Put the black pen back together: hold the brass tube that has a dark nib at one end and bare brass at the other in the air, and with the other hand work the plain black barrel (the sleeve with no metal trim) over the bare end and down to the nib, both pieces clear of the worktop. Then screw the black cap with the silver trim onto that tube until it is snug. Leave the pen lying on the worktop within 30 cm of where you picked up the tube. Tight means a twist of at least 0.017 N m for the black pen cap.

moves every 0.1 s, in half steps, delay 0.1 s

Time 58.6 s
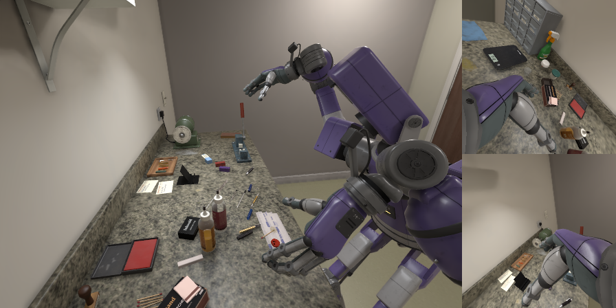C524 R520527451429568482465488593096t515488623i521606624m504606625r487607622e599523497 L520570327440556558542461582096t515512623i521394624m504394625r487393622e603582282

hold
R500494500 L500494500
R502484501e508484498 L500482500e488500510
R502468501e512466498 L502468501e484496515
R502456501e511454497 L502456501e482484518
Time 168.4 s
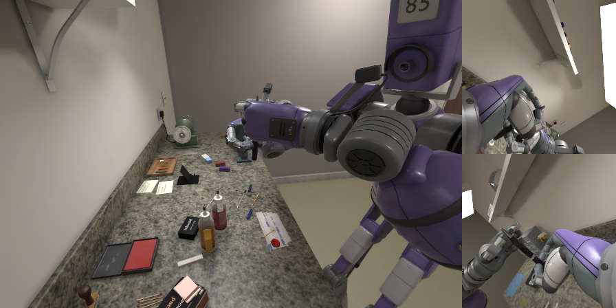C524 R512541353535525410407497463001t518535606i518556608m507546563r490544556e539581457 L511519357491499600600503509000t518464606i519447608m506455563r490458556e598567293

Rt502509496i502491495 L496498503497566501500
Rt501508496 L496500503497564501500
Rt501509496 L498502504497554501500
Rt501508496i501492496m500500501 L499502502498544499500
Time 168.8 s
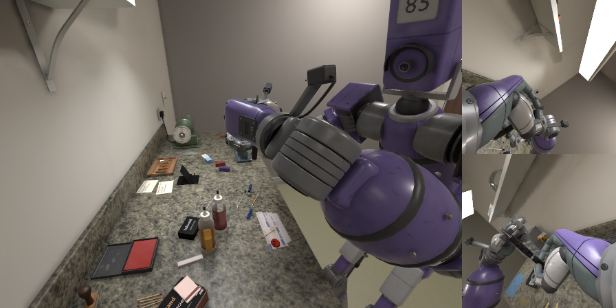C524 R512541353535525410407497463002t519534606i519556607m507546562r490544556e539581457 L512518358536500593593503464000t518464606i519447608m506455563r490458556e583561307

L500500500498532499500
L500500500498516499500
L500502500
hold
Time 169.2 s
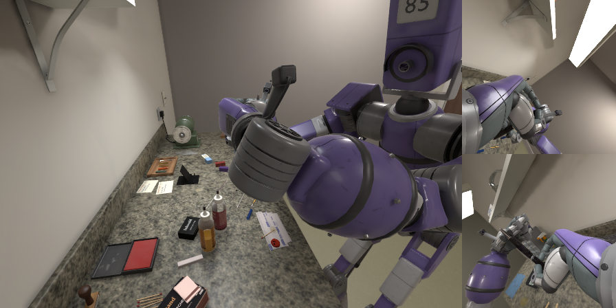C524 R512541353535525410407496463002t519533607i519556607m507546563r490544556e539581457 L513518358554501584584502446000t518464606i519447608m506455563r490458556e575549317

hold
hold
L498500499498510499500
L498500499498516499500
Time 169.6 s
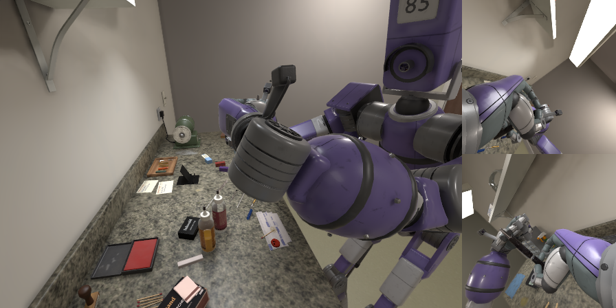C524 R512541353535525410407497463002t519533607i519556607m507546563r490544556e539581457 L513518357554501584584502446000t518464606i519447608m506455563r490458556e575549317

R499498502500498500500
Rt500509495 L503500504
R501500498
hold
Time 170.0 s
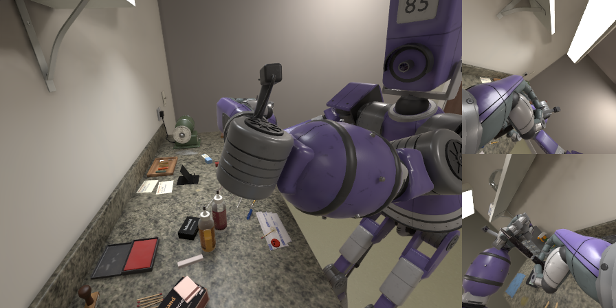C524 R512541353536525410407497462002t519533607i519556607m507546563r490544556e539581457 L513518358559501580580502441000t518464606i519447608m506455563r490458556e572538325

hold
R500500500501490498500
R499500497503480499500 Lt502485492i503513490r500499499
R498500499503474499500i501493497 Lt502484491i503514489
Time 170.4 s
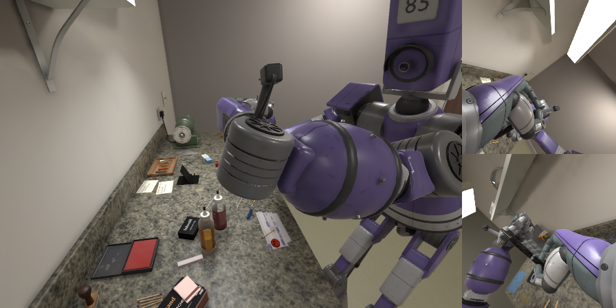C524 R512541353540526412409497458002t519533607i519556607m507546563r490544556e539581457 L513518358559501581581502441000t518464606i519447608m506455563r490458556e572539324

R498500499500470500500 Lt502483491i504516489
R498500499500470500500
R500500500500476500500
R500498500500486500500i501494497
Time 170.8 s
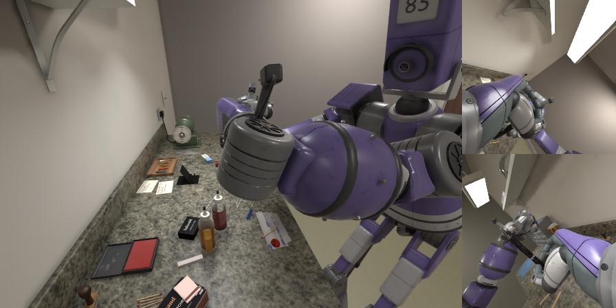C524 R512541353558526423420498440002t519533607i519556607m507546563r490544556e537579453 L513518357559501581581502441000t518463606i519447608m506455563r490457556e572539324

R500498500
hold
hold
R500500500501490498500i501493497 L500502500
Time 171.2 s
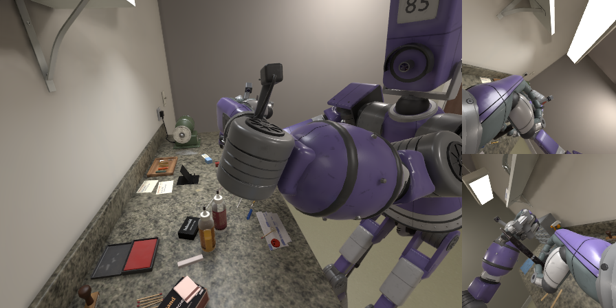C524 R512541353560526425423497437002t519534607i519556607m507546563r490544556e537578451 L513518357559501581581502441000t518463606i519447608m506455563r490457556e572539324

R498500499503480499500t500510494i501492496
R499500497502474501500t500511494i501491496
R499500497502470501500t501513493i502490495
R501498498500472500500t502514492i503488494
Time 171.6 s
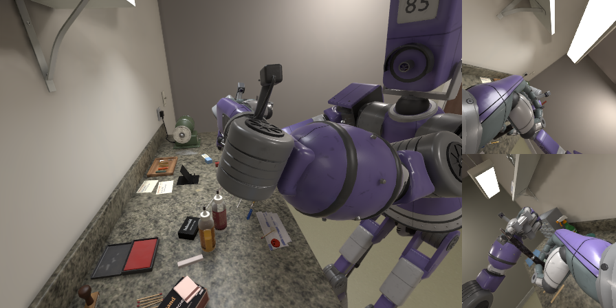C524 R513541353571527435433498426002t518534607i519556608m507546563r490544556e535576447 L513518357559501581581502441000t518463606i519447609m506455563r490457556e572539324

R501498498500476500500t501512493i502490494
R500498500502486501500t502514492i503488493
Rt502516490i503487492
Rt502517489i503485491
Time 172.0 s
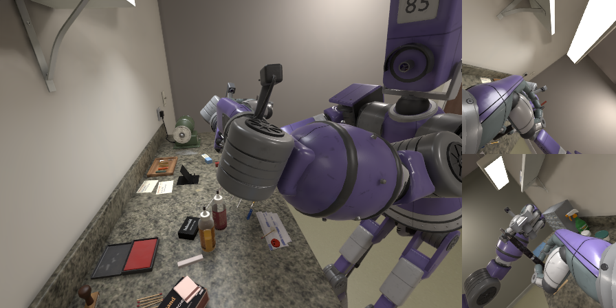C524 R513541353579527446444499417002t518534607i518556608m507546563r490544556e534572441 L513518357559501581581502441000t518463606i519447608m506455563r490457556e572539324

hold
R500500500
hold
L500502500500502500500t501487493i503513491
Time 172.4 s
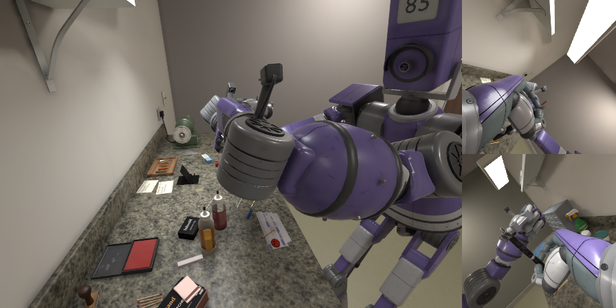C524 R513541353579527446444499417001t518534606i519556608m507546563r490544556e534572441 L513518357559501581581502441000t518463606i519447608m506455563r490457556e572539324

Lt500496498i501505497
Lt500501500i500499500
Lt500501500
R500498500500498500500 Lt500501499i500498500
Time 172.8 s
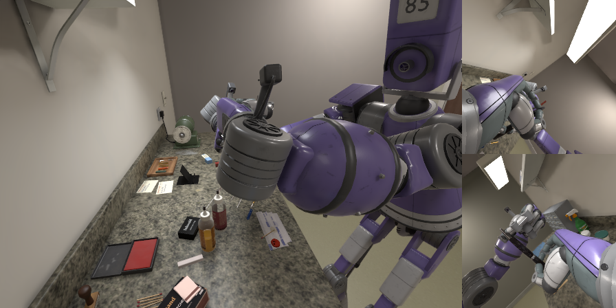C524 R513541354579527446444499417001t518535605i519556608m507546563r490544556e534572441 L513518357560501580580502440000t518465607i519446609m506455563r490457556e572536326

Rt502513493i502486491 Lt500502499i500498500e502508496
Rt501508496i501490494m500500499 Lt500506499i499493499m500500502r500501502
Rt501505498i500493496 Lt500508501i499490499m500501506r500501505
Ri501493496 Lt500504500m500502507r500501505
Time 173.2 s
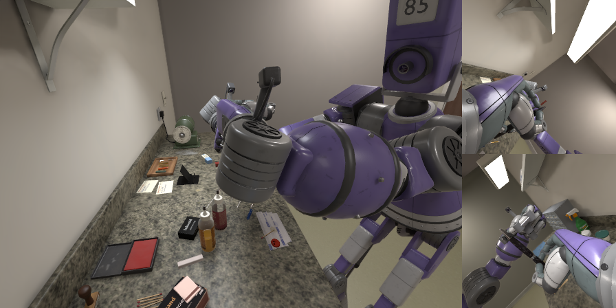C524 R513541354580527446444499417001t518535605i518557608m507546562r490544556e534573440 L513519357560501580580502440006t518469606i518441608m506456564r490457557e572538325

R500502500 Lm500501507r500501505
Lt500499500m500500505r500501505
Lm500499504r500501504
Lr500501503
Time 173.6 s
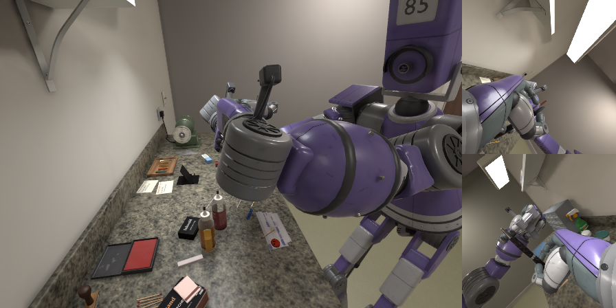C524 R513541354580527446444499417001t518535605i518557608m507546562r490544556e534572440 L513518357560501580580502440011t518471606i518435608m506457572r490459563e572537326

Lr500501502
hold
R500502500
R500510500
R500520500e506506510
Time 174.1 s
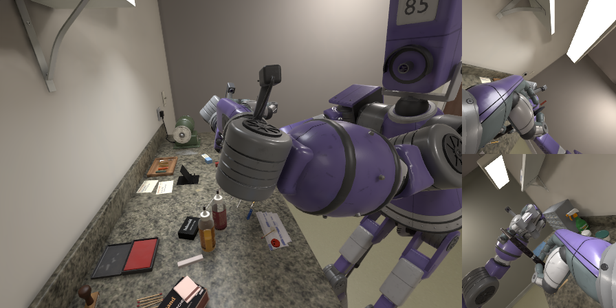C524 R513541354580527446444499417001t518535605i518557608m507546562r490544556e534572440 L513518357560501580580502440011t518471607i518435608m506456574r490460566e572537326

R498534499503502504500 Le503504495
R497546501509504509500
R496552500517504515500 L501504494500496500500
R496542500520506522500t501507498i502491495m500500501 L505494491500492500500e516554455
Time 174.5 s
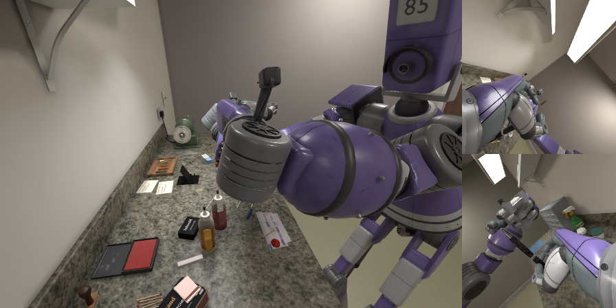C524 R513550353577533446443500418001t518535605i518557608m507546562r490544556e534575442 L513518357559501580580502440011t518471607i518435608m506456574r490460566e572537325

R496544498526508524500t501506498i502492495 L510500485500486500500e526570444
R496544498527508527500t501507497i502491495 L512498481500480500500
R497546496528506528500t501506497i501492495 L514502478501476498500
R497542496528506528500t501507497 L515496476502476501500
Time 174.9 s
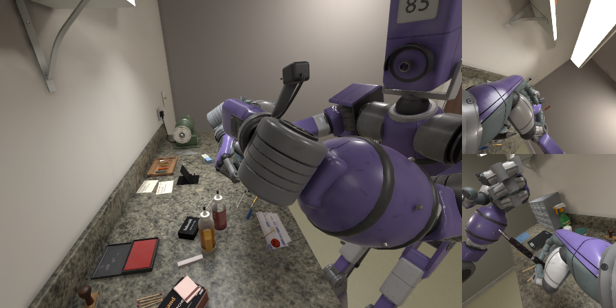C524 R511560353566556451438504421001t518534606i519557608m507546563r490544556e534573446 L515518354550502587587501450011t518471607i518435608m506456574r490460566e577550314

R496542498528508528500 L515496476500476500500
R496542498527508530500t501506497 L515498479500476500500
R497544496528508528500 L515498479500476500500
R497546496528508528500 L515498476500476500500
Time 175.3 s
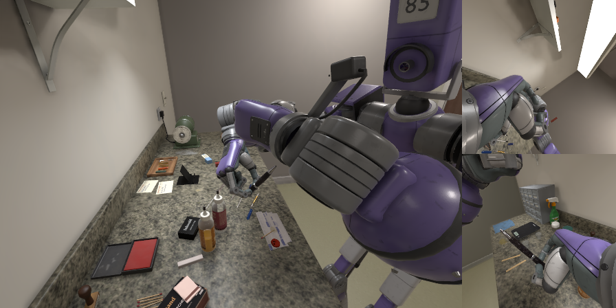C524 R510570353549578462433506426001t518534606i519557608m507546563r490544556e533570447 L517518350533502594594502467011t518471607i518435608m506456574r490460566e585559303

R497544496527508527500 L516496477502476501500
R497546496528506528500 L515498479502476501500
R498544495527506530500 L514496480500476500500
R498544495526508529500 L514496478500476500500
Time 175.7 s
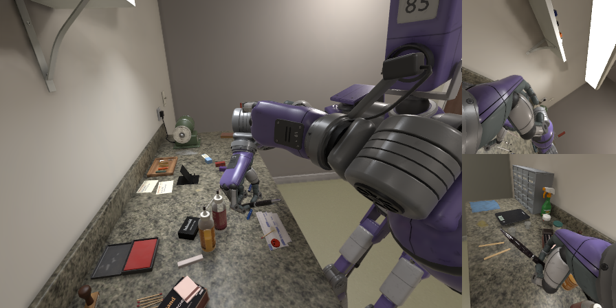C524 R509581353530593478428507431001t518534606i519557608m507546563r490544556e533568445 L520517345515501599599502485011t518471607i518435608m506456574r490460566e595565295

R500546496527508527500 L515498479500476500500e549504466
R498546495528508528500 L515498479500476500500
R497546496528508528500 L514498480500476500500
R498548495527506527500t501507497 L512498481500478500500
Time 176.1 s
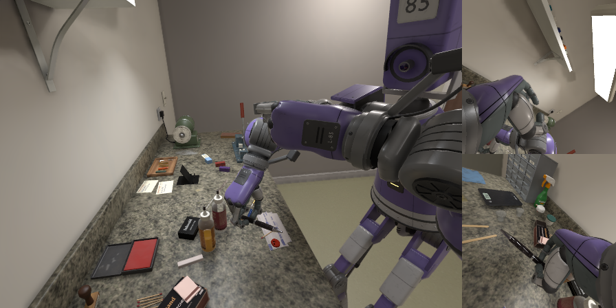C524 R507591353508600497422504437002t518534606i519557608m507546563r490544556e533567441 L522516340496501600600502504011t518471607i518435608m506456574r490460566e605566288

R498550495525506526500t500506498 L509498487500484500500
R498554495524506523500 L506500492500490500500
R499556497518504518500 L502500496
R498562499510502512500e505518489
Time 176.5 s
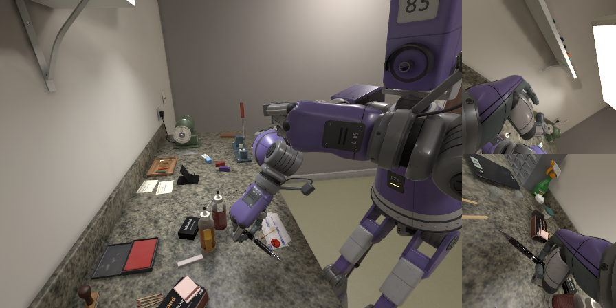C524 R506602352490598515419501441002t518534606i519556608m507546563r490544556e533568435 L524516338485501599599502515011t518471607i518435608m506456574r490460566e612565284

R498564499504502505500e506522496
R500562500e509526500
R502550501e508522502
R500532500
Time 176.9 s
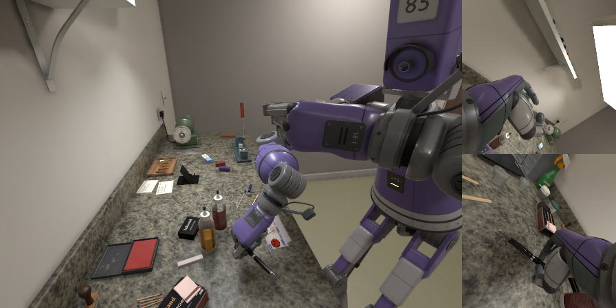C524 R506616352487597519419500442002t517534606i519556608m507546563r490544556e535573433 L524516338486501599599502514011t518471607i518435608m506456574r490460566e612565284

R500514500
R500504500
hold
hold
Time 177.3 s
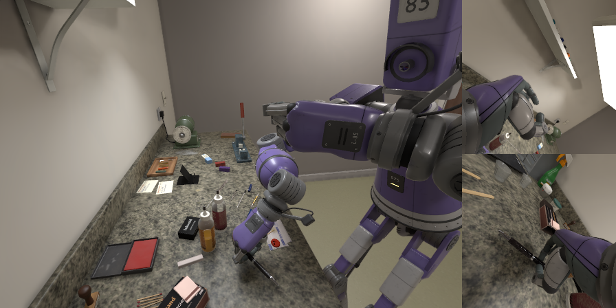C524 R506619352487597518419500442002t517534606i519556608m507546563r490544556e536575434 L524516338486501599599502514011t518471607i518435608m506456574r490460566e612565284

hold
R500502500
R500508500
R500516500
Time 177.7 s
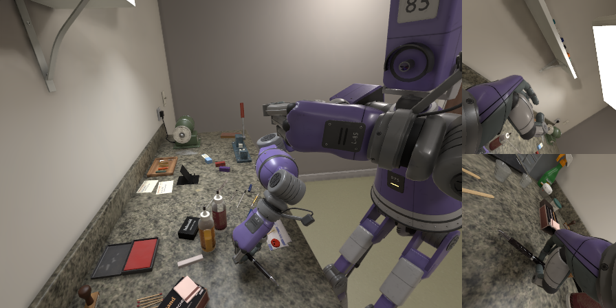C524 R506619352487597518419500442002t517534606i519556608m507546563r490544556e536575434 L524516338486501599599502514011t518471607i518435608m506456574r490460566e612565284

R500520500
R500516500
R500510500
R500506500
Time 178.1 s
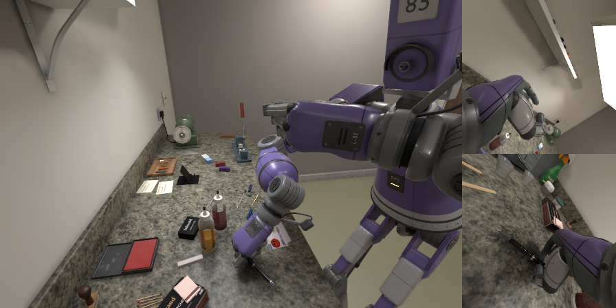C524 R506623352487597518419500442002t517534606i519556608m507546563r490544556e536577434 L523516338486501599599502514011t518471607i518435608m506456574r490460566e612565284

hold
hold
hold
hold
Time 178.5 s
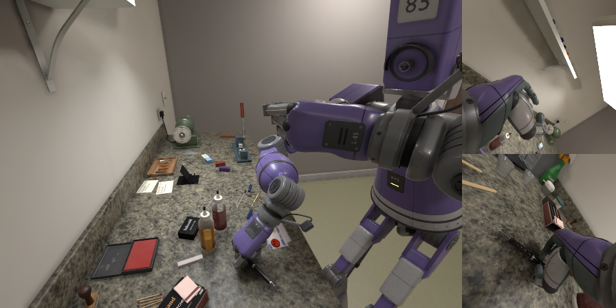C524 R506623352487597518419500442002t517534606i519556608m507546563r490544556e536577434 L524516338486501599599502514011t518471607i518435608m506456574r490460566e612565284

R500500500
R500502500
R500506500
R500510500
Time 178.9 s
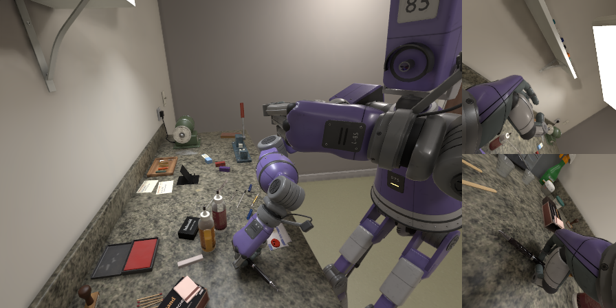C524 R506623352487597518419500442002t517534606i519556608m507546563r490544556e536577434 L524516338486501599599502514011t518471607i518435608m506456574r490460566e612565284

R500512500
R500500500
Rt501509496i502491495
hold
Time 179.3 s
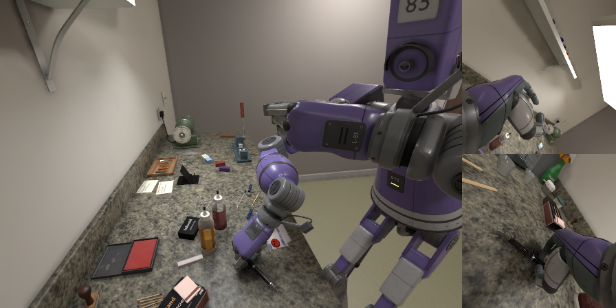C524 R506624352487598518419500442002t517534606i519556607m507546563r490544556e537578434 L524516338486501599599502514011t518471607i518435608m506456574r490460566e612565284

hold
hold
hold
hold
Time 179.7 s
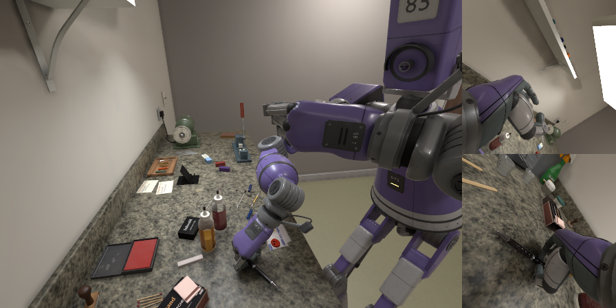C524 R506624352487597518419500442002t517534606i519556607m507546563r490544556e537578434 L524516338486501599599502514011t518471607i518435608m506456574r490460566e612565284

Rt501506497i501494496
Rt500502499i500498499
Rt500499500i500501500
Rt500498500i500501500
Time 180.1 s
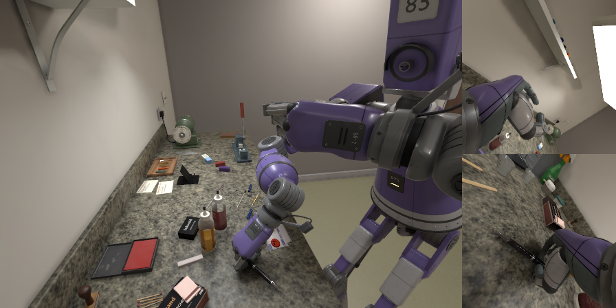C524 R506624352487597518419500442002t517534606i519557608m507546563r490544556e537578434 L524516338486501599599502514011t518471607i518435608m506456574r490460566e612565284

Rt500497500i500502500
Rt500497500i500502500
Rt500495500i499507500m500499502r500499502
Rt500497500i499508500m500498506r500498506
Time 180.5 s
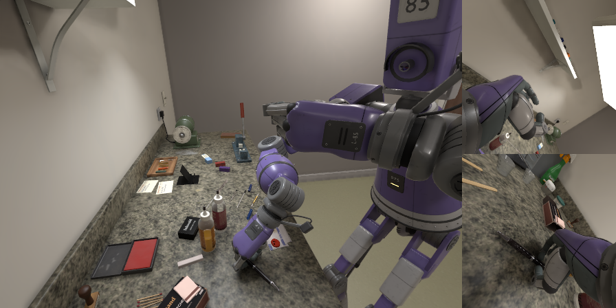C524 R506624352487597518419500442007t517530606i519559607m507546563r490544556e537578434 L524516338486501599599502514011t518471607i518435608m506456574r490460566e612565284

Rt500499500i498507500m500498507r500497506
Rt500501500i499502500m500499507r500498507
Ri499499500m500500505
Rm500500504r500500503
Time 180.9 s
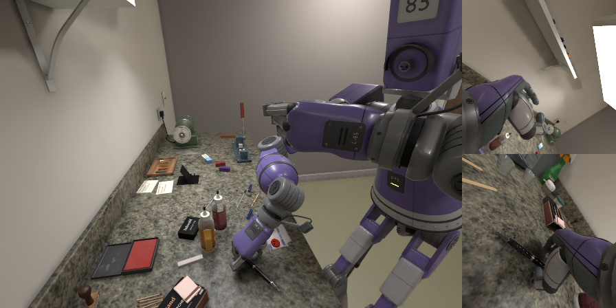C524 R506624352487597518419500442011t517529606i518566607m507543571r490540563e537578434 L524516338486501599599502514011t518471607i518435608m506456574r490460566e612565284

hold
Rr500500501
hold
R500498500
R500494500
R500486500
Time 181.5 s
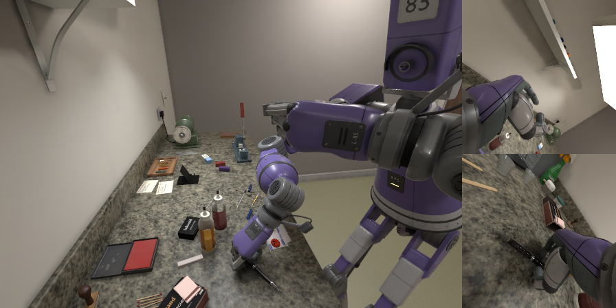C524 R506624352487597518419500442010t517529606i518565607m507543574r490540566e537578434 L524516338486501599599502514011t518471607i518435608m506456574r490460566e612565284

R500474500
R501462503
R503448511
R507438522
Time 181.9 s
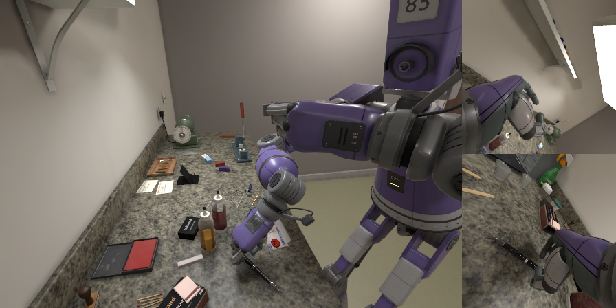C524 R506618353487597518419500442010t517529606i518565607m507543574r490540566e536576434 L524516338486501599599502514011t518471607i518435608m506456574r490460566e612565284

R510426532
R510424541e487462534
R511422544e486458536
R512430542
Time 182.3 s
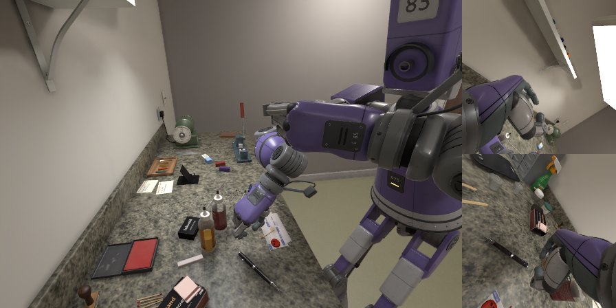C524 R508602360487598518419500442010t517529606i518565607m507543574r490540566e533569439 L524516338486501599599502514011t518471607i518435608m506456574r490460566e612565284

R510448530
R504464518
R503484508
hold
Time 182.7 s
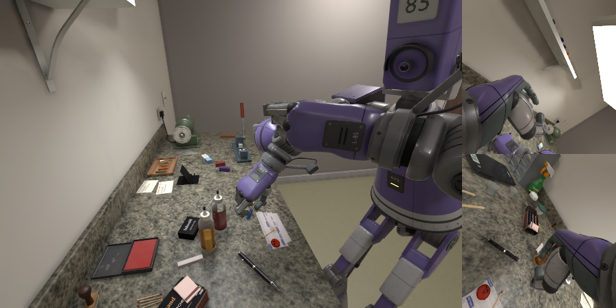C524 R510592366487598518419500442010t517529606i518565607m507543574r490540566e532564445 L524516338486501599599502514011t518471607i518435608m506456574r490460566e612565284

hold
hold
hold
hold
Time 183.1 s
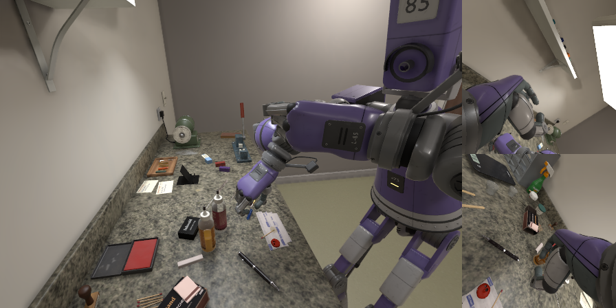C524 R510592366487597518419500442010t517529606i518565607m507543574r490540566e532564445 L524516338486501599599502514011t518471607i518435608m506456574r490460566e612565284

hold
hold
hold
hold
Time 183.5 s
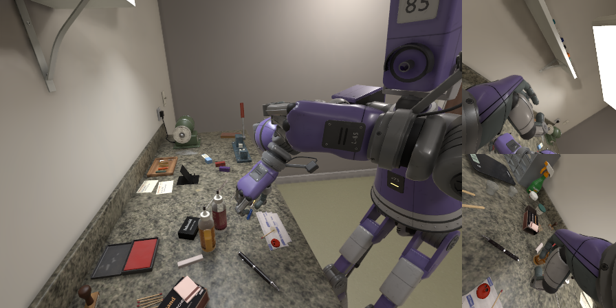C524 R510592366487597518419500442010t517529606i518565607m507543574r490540566e532564445 L524516338486501599599502514011t518471607i518435608m506456574r490460566e612565284

done
